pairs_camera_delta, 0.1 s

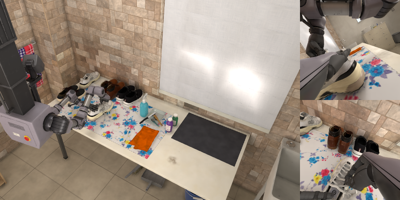R -437 22 2240, -32 73 60, 58 -35 74, 0, tips 15 38 125, 20 46 124, 5 45 63, -12 42 56, -28 40 51. L -561 131 2239, 38 86 33, -84 18 51, 29, tips 56 -104 74, 30 -143 97, 5 -153 102, -20 -144 97, -45 -123 84. Base. Camera 2333, 2 -77 -64

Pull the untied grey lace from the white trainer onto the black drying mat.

R: position x=-2 y=+0 z=-2 rotation rx=-0.2 ry=-0.6 rz=-0.2 grip=+1 thumb thumb_x=+2 thumb_y=+17 thumb_z=-6 index index_x=-1 index_y=-15 index_z=-7 middle middle_x=+0 middle_y=+0 middle_z=+0 ring ring_x=+0 ring_y=+1 ring_z=+0 little little_x=+0 little_y=+0 little_z=+0 | L: position x=-7 y=+14 z=+7 rotation rx=-1.0 ry=-2.7 rz=+2.2 grip=-15 thumb thumb_x=-4 thumb_y=-1 thumb_z=+0 index index_x=-2 index_y=+6 index_z=+7 middle middle_x=+0 middle_y=+0 middle_z=+0 ring ring_x=+2 ring_y=+12 ring_z=+12 little little_x=+1 little_y=+4 little_z=+4 | base forward=+0 left=+0 turn_left=+0.0
